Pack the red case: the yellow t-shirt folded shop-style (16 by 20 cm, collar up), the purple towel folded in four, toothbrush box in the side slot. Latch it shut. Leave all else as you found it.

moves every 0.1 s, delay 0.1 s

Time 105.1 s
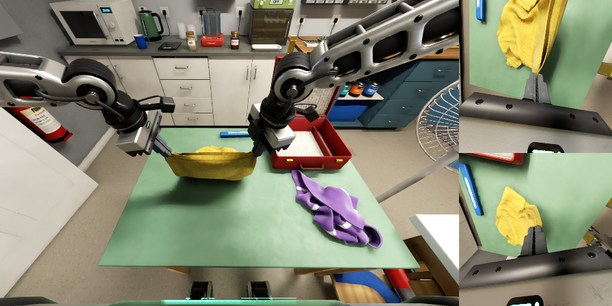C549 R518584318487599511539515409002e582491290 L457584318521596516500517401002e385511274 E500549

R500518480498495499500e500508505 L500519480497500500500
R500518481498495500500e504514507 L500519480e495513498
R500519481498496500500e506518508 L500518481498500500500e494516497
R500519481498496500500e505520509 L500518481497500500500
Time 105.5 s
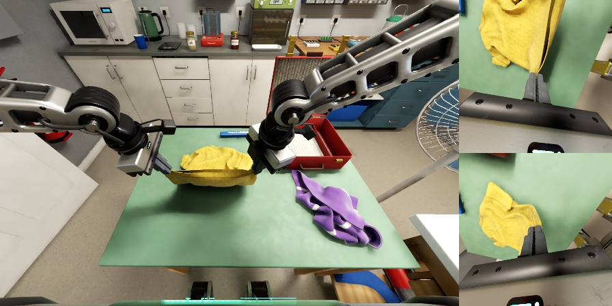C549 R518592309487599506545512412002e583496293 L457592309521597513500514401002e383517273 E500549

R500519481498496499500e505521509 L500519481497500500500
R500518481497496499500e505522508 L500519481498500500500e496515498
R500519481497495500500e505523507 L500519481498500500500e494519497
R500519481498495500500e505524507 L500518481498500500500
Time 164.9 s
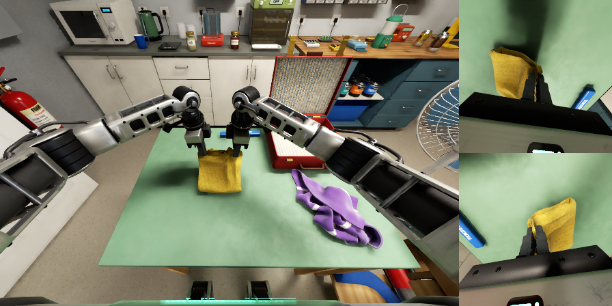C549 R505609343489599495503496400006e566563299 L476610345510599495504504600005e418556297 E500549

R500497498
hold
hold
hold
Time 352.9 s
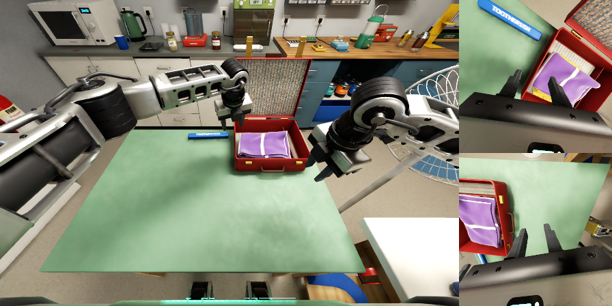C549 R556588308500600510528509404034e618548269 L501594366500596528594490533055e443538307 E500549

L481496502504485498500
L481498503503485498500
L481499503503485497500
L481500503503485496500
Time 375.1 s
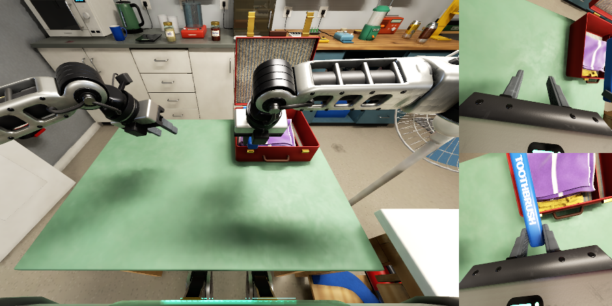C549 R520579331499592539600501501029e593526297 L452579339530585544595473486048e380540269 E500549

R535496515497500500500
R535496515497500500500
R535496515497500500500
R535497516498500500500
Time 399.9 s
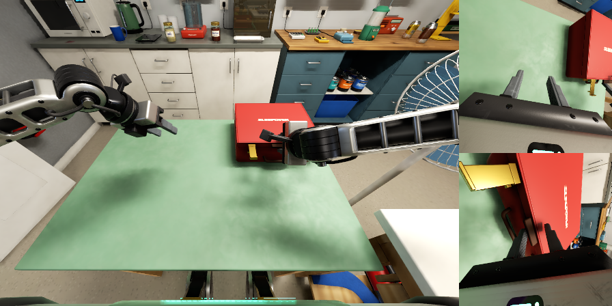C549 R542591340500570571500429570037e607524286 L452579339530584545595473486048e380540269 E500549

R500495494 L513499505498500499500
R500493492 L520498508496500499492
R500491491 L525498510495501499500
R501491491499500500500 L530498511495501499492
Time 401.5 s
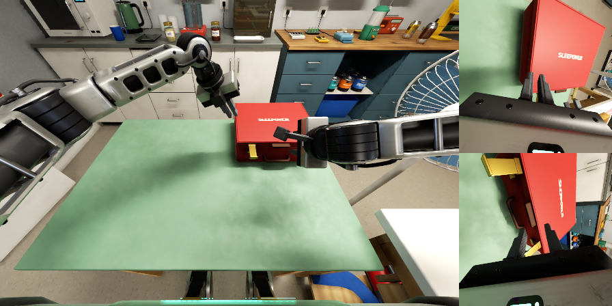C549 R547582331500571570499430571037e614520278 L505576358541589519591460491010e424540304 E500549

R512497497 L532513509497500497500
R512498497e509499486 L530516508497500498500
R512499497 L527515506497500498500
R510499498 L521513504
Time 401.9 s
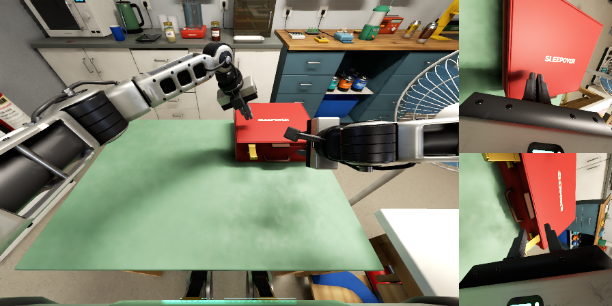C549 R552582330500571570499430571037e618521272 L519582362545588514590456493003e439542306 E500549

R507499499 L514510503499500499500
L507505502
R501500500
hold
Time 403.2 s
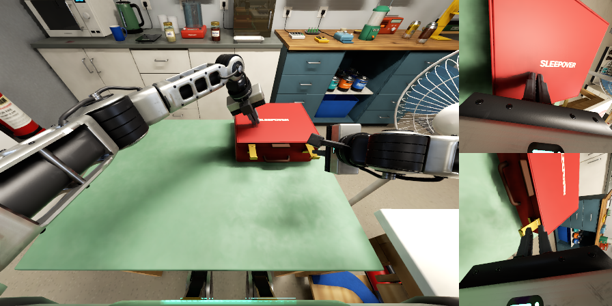C549 R566585329500570571501429570004e626527255 L525588363545588513589455494003e449544306 E500549

R500500500500500500497
hold
hold
L500502500
L500504500
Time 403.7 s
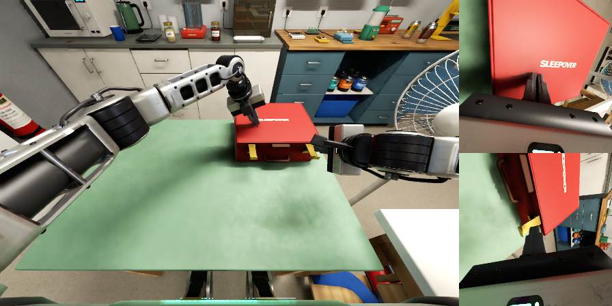C549 R566585329500571571500429571000e626527255 L525588363545588513589455494003e449544306 E500549

L500506500
L500507500
L500507500
hold
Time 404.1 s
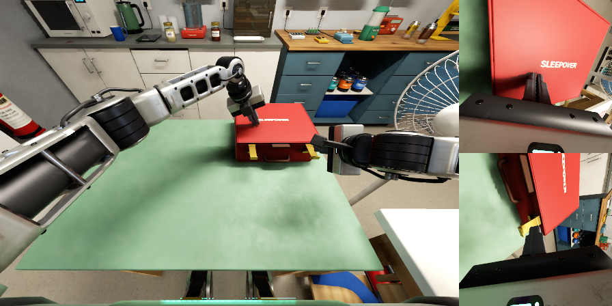C549 R566585329500571571500429571000e626527255 L525589364545588513589455494002e449544306 E500549

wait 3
R500502501
R500505502499500500500
R500507502
R500509502499500499500
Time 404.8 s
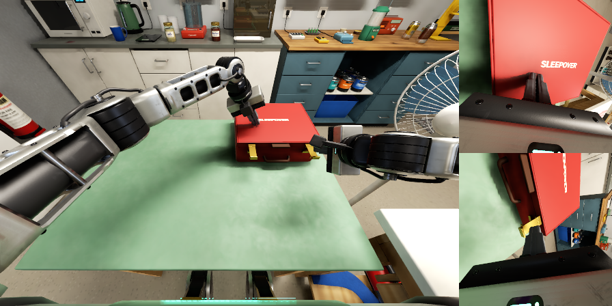C549 R566587329500571570500430571000e626527256 L525589364545588513589455494002e449544306 E500549

R500510501498500499500
R500511500
R500512499498500500500
R500512499
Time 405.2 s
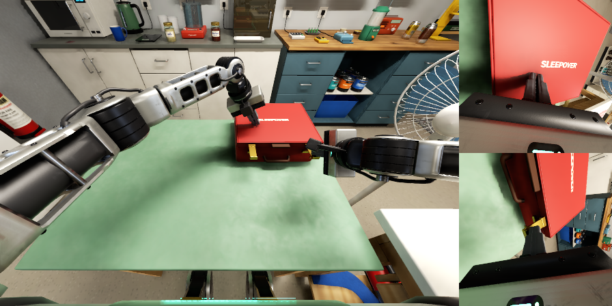C549 R566591329501572569500431572000e625528259 L525589364545588513589455494002e449544306 E500549

R500512501
R500511503498500500500e499506502 Le501502500
R500511504
R500510505498500500500
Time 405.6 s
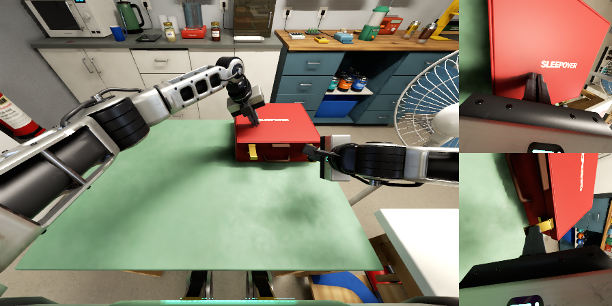C549 R566596330501574567500433574000e625530260 L525589364545588513589455494002e449544306 E500549

R501509506
R501508506498500500500
R500506505
R499503504
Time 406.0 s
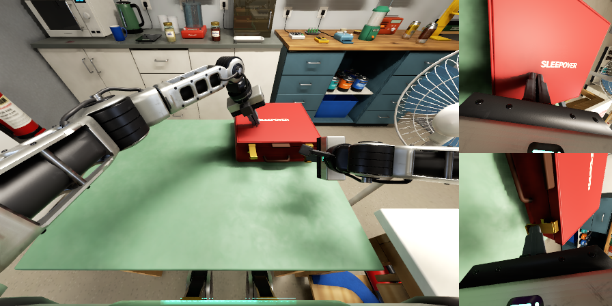C549 R566599332501576565500435576000e624531263 L525589364545588513589455494002e449544306 E500549

hold
R501501501
hold
hold
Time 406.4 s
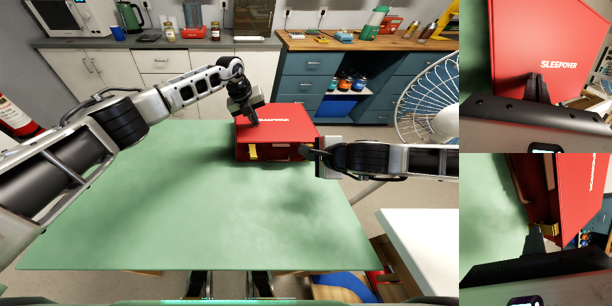C549 R566600333501576565500435576000e623531264 L525589364545588513589455494002e449544306 E500549

hold
R500501501
hold
R500502502499499501500
R500502503
R500502503
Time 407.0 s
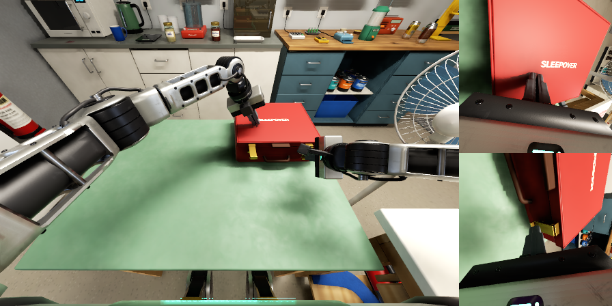C549 R566601333500576565500435576000e623531264 L525589364545588513589455494002e449544306 E500549

R500502503
R500502504499500500500
R500501504
R500501504
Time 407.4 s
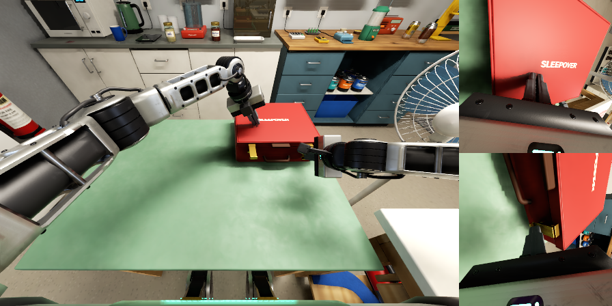C549 R566601334499577564500436577000e623531265 L525589364545588513589455494002e449544306 E500549

R500501505
R500501505 L500507500
R500501506
hold
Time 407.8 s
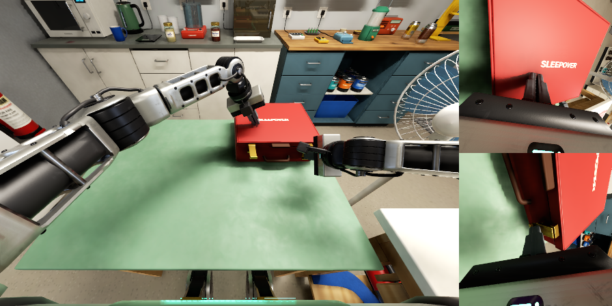C549 R566601335499577564500436577000e623531265 L525589364545588513589455494002e449544306 E500549

hold
hold
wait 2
R498498499501500500500
R497495494
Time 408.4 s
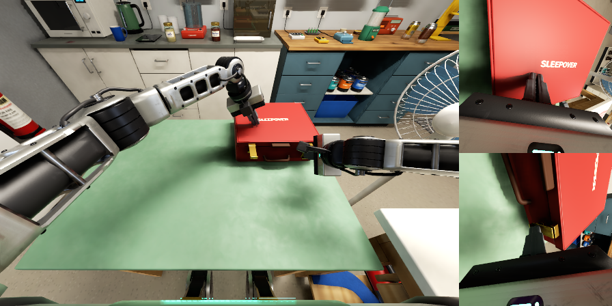C549 R566601335500577564500436577000e623531265 L525589364545588513589455494002e449544306 E500549

R493491492501500500500
R489488492501500500500
R483484493501500500500
R478482495501500500500
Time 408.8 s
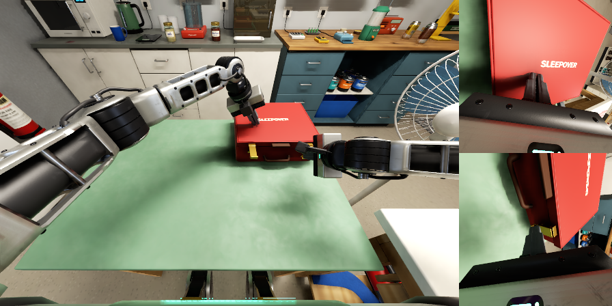C549 R561595331500576565500435576000e622530266 L525589364545588513589455494002e449544306 E500549

R475483497501500500500e488492521
R474486498e486490524
R474487499501500500500
R473488499
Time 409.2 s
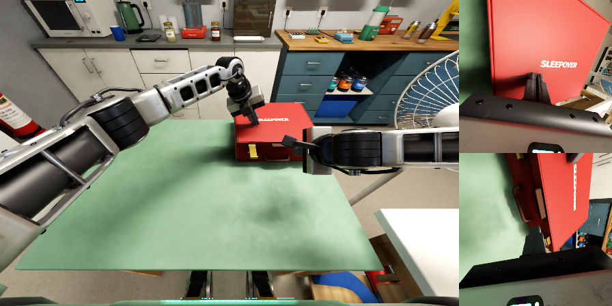C549 R550588330500575566500434575000e617526275 L525589364545588513589455494002e449544306 E500549

R472490500
R471492500
R471494500501500500500
R471497500
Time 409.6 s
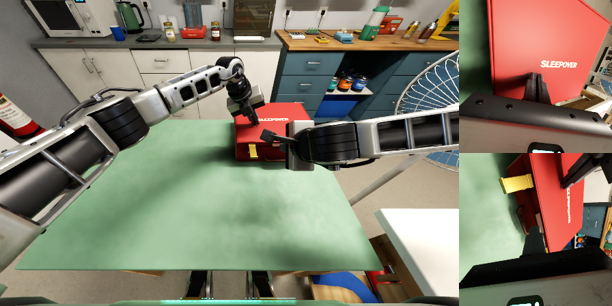C549 R537584329500574567500433574000e606525287 L525589364545588513589455494002e449544306 E500549

R472499501e472497523
R472500502e472497521
R473501502e474501518
R476502502e476502515
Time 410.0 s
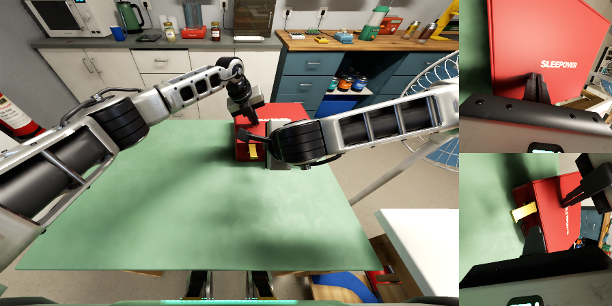C549 R524584330500574567500433574000e594524296 L525588364545588513589455494002e449544306 E500549

R482502502
R487502502
R493502501
hold
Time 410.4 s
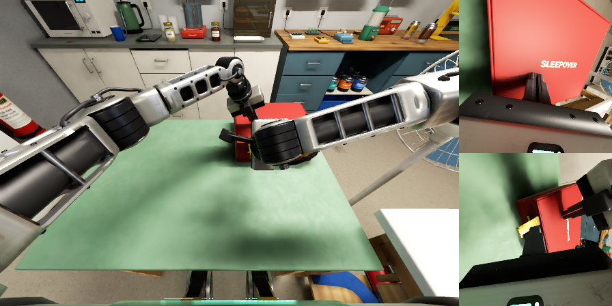C549 R518585330500574567500433574000e588526300 L525589364545588513589455494002e449544306 E500549

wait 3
R501500501
R501500502
hold
hold
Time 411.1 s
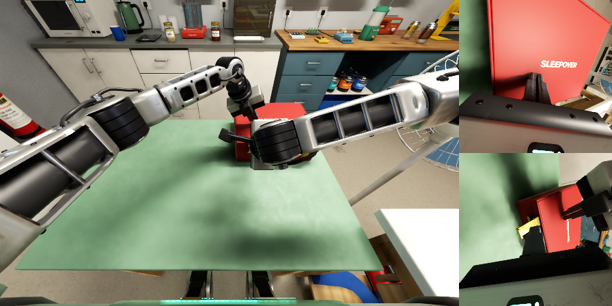C549 R518585330500574567500433574000e588525300 L525589364545588513589455494002e449544306 E500549

hold
R501503500
R501505499
R500507499
R500509499
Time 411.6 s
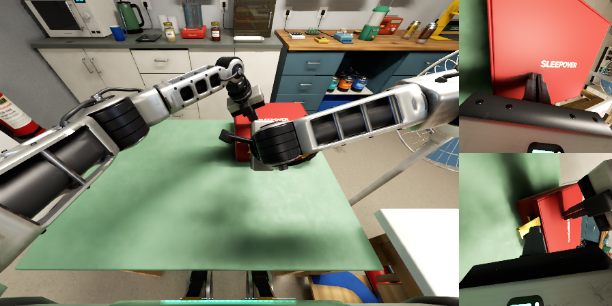C549 R519586330500574567500433574000e588527300 L525589364545588513589455494002e449544306 E500549

R500511499499500500500
R500512498
R500512498499500500500
R500512499498500500500
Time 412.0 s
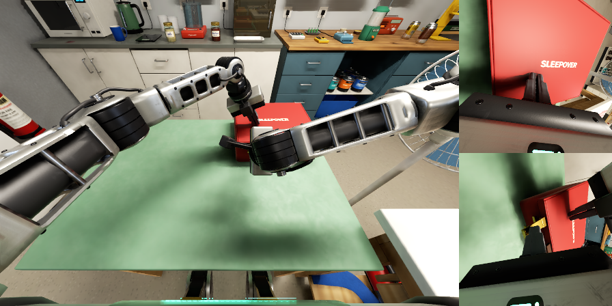C549 R519591329500575567500433575000e587529300 L525589364545588513589455494002e449544306 E500549

R500512500
R500512502498500500500
R500511504
R500511505498499500500
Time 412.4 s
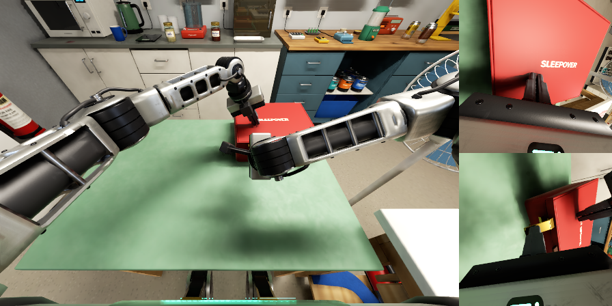C549 R519596330500576565500435576000e587532300 L525589364545588513589455494002e449544306 E500549

R501510506
R501508506498500500500
R500505505
R499504504
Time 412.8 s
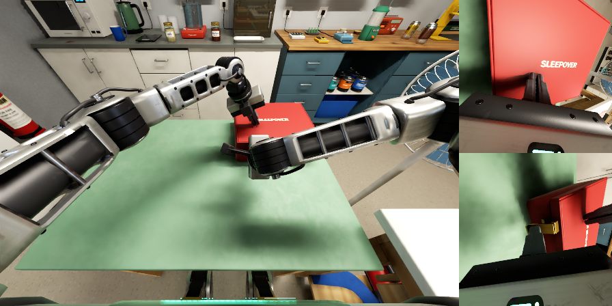C549 R519599332500578563499437578000e587533300 L525589364545588513589455494002e449544306 E500549

hold
hold
hold
R501500501
hold
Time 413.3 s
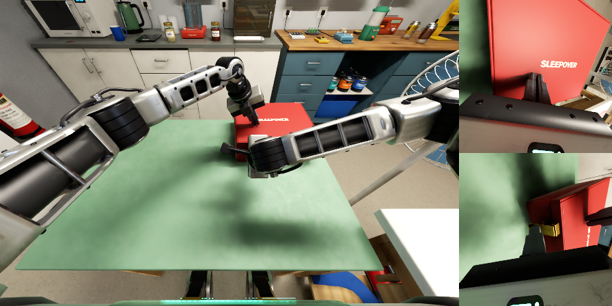C549 R518600333500578563499437578000e587534300 L525589364545588513589455494002e449544306 E500549

R500501502499500500500
R500502503499501500500
R500502503
R500502503
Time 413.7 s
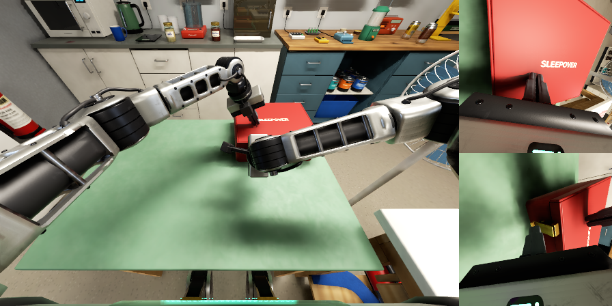C549 R519601333500578562500438578000e587534300 L525589364545588513589455494002e449544306 E500549

R500502503499500500500
R500502503
R500501504
R500501505
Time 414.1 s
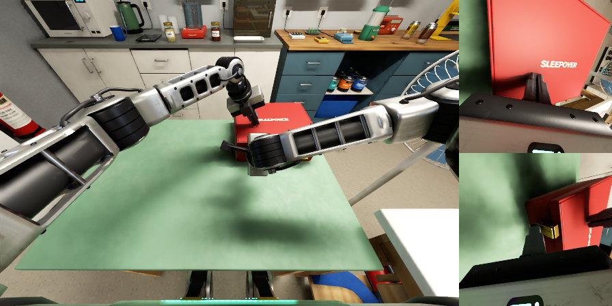C549 R519601334500579561500439579000e587534300 L525589364545588513589455494002e449544306 E500549

hold
R501501505
R501501506
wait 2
R501500503 L500503499
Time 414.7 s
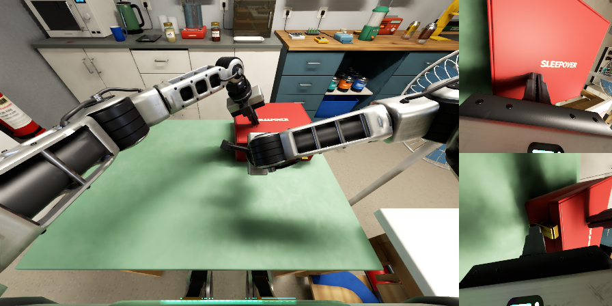C549 R519601335500579561500439579000e587534301 L525589364545588513589455494002e449544306 E500549

R501499501 L500498499
R501497498e501496500 L499492498
R502495495502500500500e502494500 L498486498
R503494492 L495484498500500501500
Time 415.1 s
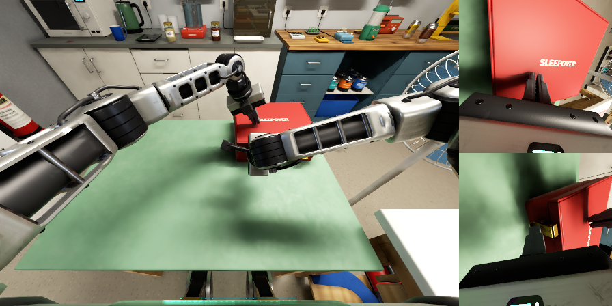C549 R519599333500579562500438579000e587532300 L524585363545588513589455494003e448542306 E500549

R505493492502500500500 L492486497501500502500
R507492494503500500500 L487486497502500502500
R509493494502500500500 L483489495502500502500
R510493496502500500500 L481491495502499502500
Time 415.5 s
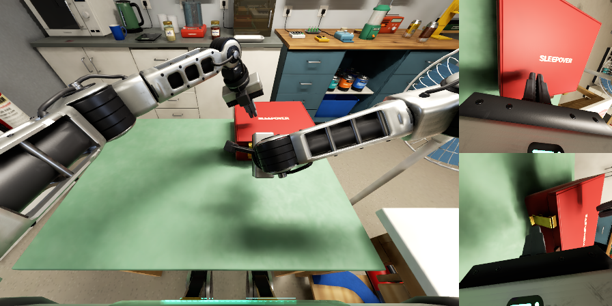C549 R522595330500577564500436577000e590530299 L519578361542589515591458493003e441539307 E500549

R510494498 L481493495501499502500
R508495499501500500500 L484496496501500502500
R506496500 L488498497
R503498500501500500500 L493499498
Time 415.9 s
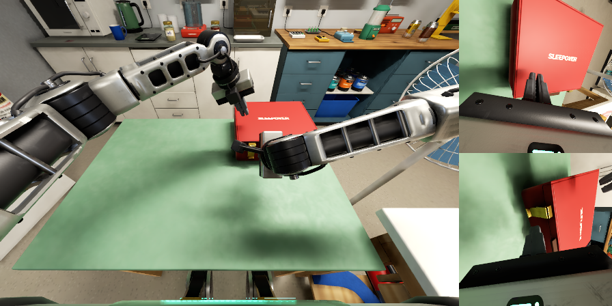C549 R525593329500575566500434575000e594528296 L512576360540590517592461493003e434538306 E500549

hold
hold
L500501500
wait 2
R500500499
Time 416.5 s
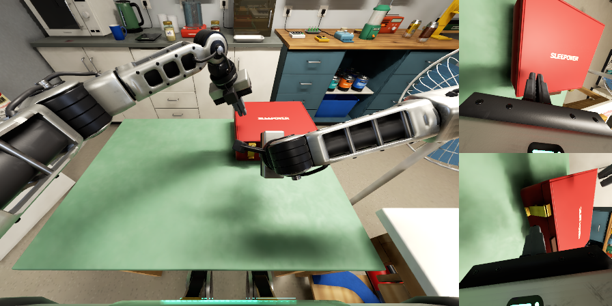C549 R526593329500575566500434575000e594529296 L511576359540590517592461493003e433538306 E500549

hold
hold
hold
R503498500500500500536 L495498499501500501540
R507496500 L490496497501500501540
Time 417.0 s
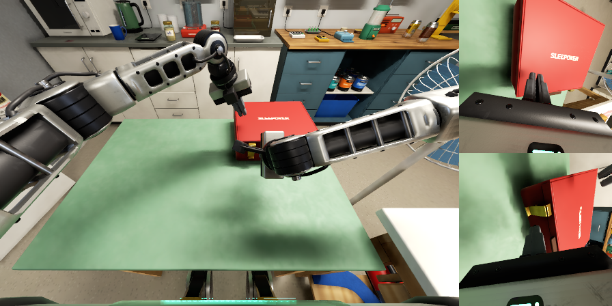C549 R526593329500575566500434575003e595528296 L511576359540590517592461493005e433538306 E500549

R511493501501500500500 L485494495501499502539
R513492501502500500500 L481492494502499503500
R515491502503500500500 L477491492503499503500
R516491503 L474492491503499503500
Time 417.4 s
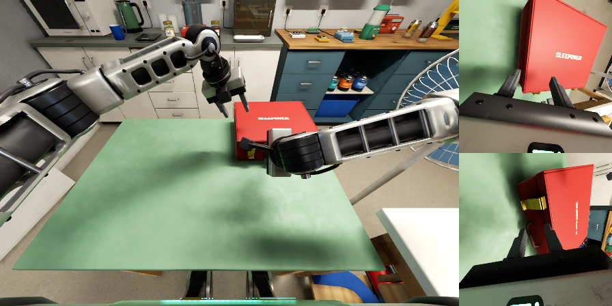C549 R531590329500574568500432574036e601527292 L504573357537591520593464493059e425537304 E500549

R514493503502500500500 L474492490503500504500
R512495503502501500500 L474492490502500504500
R511497503502500500500 L474493489502499504500
R509499504 L474494488502499504500
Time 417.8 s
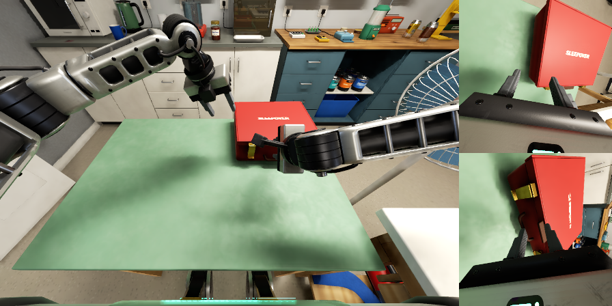C549 R537587331500571570500430571036e606526287 L492569353531592525595470492059e414535301 E500549

R509500506 L475494487502499504500
R508501508 L475494486502499503500
R507501508 L475495486502499503500
R506501508 L475496485502499504500
